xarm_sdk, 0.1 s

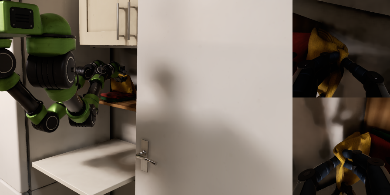R 804 216 1322, 90 22 -38, -38 -5 -92, 1, tips 0 -9 145, 12 10 146, -12 9 147. L 805 331 1326, 93 5 -37, 36 22 91, 1, tips 0 8 145, 12 -11 146, -12 -9 147. Camera -379 -1027 1492, 73 66 -17, 67 -74 2
right.set_servo_cartesian([804.5, 215.7, 1322.1, -112.5, 2.2, -76.9])
right.set_gripper_position(9)
right.move_thumb(0.0, -8.6, 144.7)
right.move_index(11.5, 10.3, 146.0)
right.move_middle(-11.5, 9.4, 146.7)
left.set_servo_cartesian([805.2, 330.8, 1326.5, 112.4, 10.5, 97.4])
left.set_gripper_position(9)
left.move_thumb(0.0, 8.2, 145.2)
left.move_index(11.5, -11.2, 146.0)
left.move_middle(-11.5, -9.3, 147.0)

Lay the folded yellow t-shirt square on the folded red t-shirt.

right.set_servo_cartesian([787.7, 216.3, 1312.6, -113.7, 2.4, -77.0])
right.set_gripper_position(0)
right.move_thumb(0.0, 1.8, 140.0)
right.move_index(11.5, 3.2, 143.1)
right.move_middle(-11.5, -0.6, 142.5)
left.set_servo_cartesian([788.3, 331.2, 1317.0, 113.6, 10.4, 98.2])
left.set_gripper_position(1)
left.move_thumb(0.0, -2.8, 140.3)
left.move_index(11.5, -3.5, 143.1)
left.move_middle(-11.5, 0.8, 142.9)
